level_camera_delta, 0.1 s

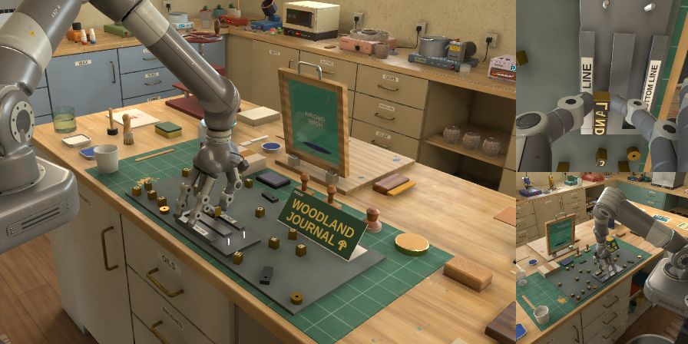R -94 627 1148, -4 100 -4, -75 -5 -66, 15, tips 0 -21 176, 30 101 175, 0 18 178, -30 96 176. Base. Camera 693, 1 42 91, 100 -2 0

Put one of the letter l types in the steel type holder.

R499502501500500500485t500514495i500506495m500479491r500500500 B500500500
